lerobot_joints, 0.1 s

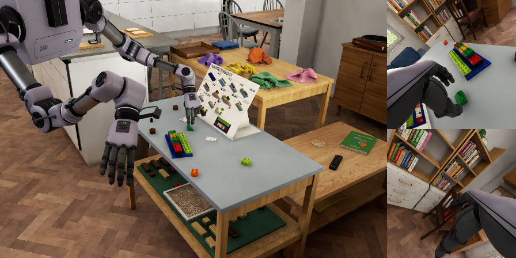R joints 42 5 84 139 93 -141, 662 -347 340, 5 -29 -96, 52 -81 27, 96, tips 15 -12 123, 26 105 124, 5 106 125, -16 106 122, -40 102 103. L joints -5 48 77 87 -61 -74, 372 513 60, 0 0 -100, -64 77 0, 55, tips 15 -12 124, 24 -81 125, 5 -81 125, -11 -40 66, -27 -38 59. Torso joints 615. Base. Camera 1171 -943 869, -42 78 -46, 88 47 1
{"right_j1.pos": 41.5, "right_j2.pos": 5.0, "right_j3.pos": 84.2, "right_j4.pos": 139.2, "right_j5.pos": 93.2, "right_j6.pos": -141.0, "right_grip.pos": 100, "right_thumb_x.pos": 15.0, "right_thumb_y.pos": -12.1, "right_thumb_z.pos": 123.1, "right_index_x.pos": 25.9, "right_index_y.pos": 105.4, "right_index_z.pos": 124.4, "right_middle_x.pos": 5.0, "right_middle_y.pos": 106.3, "right_middle_z.pos": 125.3, "right_ring_x.pos": -16.1, "right_ring_y.pos": 106.2, "right_ring_z.pos": 121.7, "right_little_x.pos": -39.7, "right_little_y.pos": 102.0, "right_little_z.pos": 103.2, "left_j1.pos": -5.4, "left_j2.pos": 48.2, "left_j3.pos": 76.6, "left_j4.pos": 86.8, "left_j5.pos": -61.0, "left_j6.pos": -74.5, "left_grip.pos": 57, "left_thumb_x.pos": 14.9, "left_thumb_y.pos": -11.6, "left_thumb_z.pos": 124.3, "left_index_x.pos": 23.6, "left_index_y.pos": -81.2, "left_index_z.pos": 125.3, "left_middle_x.pos": 5.0, "left_middle_y.pos": -81.4, "left_middle_z.pos": 125.0, "left_ring_x.pos": -11.3, "left_ring_y.pos": -40.3, "left_ring_z.pos": 66.0, "left_little_x.pos": -27.0, "left_little_y.pos": -37.5, "left_little_z.pos": 59.3, "t1.pos": 614.6, "forward.pos": 0.0, "left.pos": 0.0, "turn_left.pos": 0.0}

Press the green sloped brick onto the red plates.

{"right_j1.pos": 41.6, "right_j2.pos": 5.0, "right_j3.pos": 84.1, "right_j4.pos": 139.2, "right_j5.pos": 93.2, "right_j6.pos": -141.0, "right_grip.pos": 100, "right_thumb_x.pos": 15.0, "right_thumb_y.pos": -12.0, "right_thumb_z.pos": 123.1, "right_index_x.pos": 25.9, "right_index_y.pos": 105.4, "right_index_z.pos": 124.4, "right_middle_x.pos": 5.0, "right_middle_y.pos": 106.3, "right_middle_z.pos": 125.3, "right_ring_x.pos": -16.1, "right_ring_y.pos": 106.2, "right_ring_z.pos": 121.8, "right_little_x.pos": -39.7, "right_little_y.pos": 102.0, "right_little_z.pos": 103.2, "left_j1.pos": -2.2, "left_j2.pos": 45.1, "left_j3.pos": 71.2, "left_j4.pos": 85.3, "left_j5.pos": -62.7, "left_j6.pos": -79.6, "left_grip.pos": 45, "left_thumb_x.pos": 14.9, "left_thumb_y.pos": -19.2, "left_thumb_z.pos": 124.3, "left_index_x.pos": 23.1, "left_index_y.pos": -74.6, "left_index_z.pos": 125.3, "left_middle_x.pos": 5.0, "left_middle_y.pos": -74.9, "left_middle_z.pos": 125.0, "left_ring_x.pos": -11.5, "left_ring_y.pos": -40.5, "left_ring_z.pos": 65.9, "left_little_x.pos": -27.1, "left_little_y.pos": -37.5, "left_little_z.pos": 59.2, "t1.pos": 614.5, "forward.pos": 0.3, "left.pos": 0.1, "turn_left.pos": 0.0}
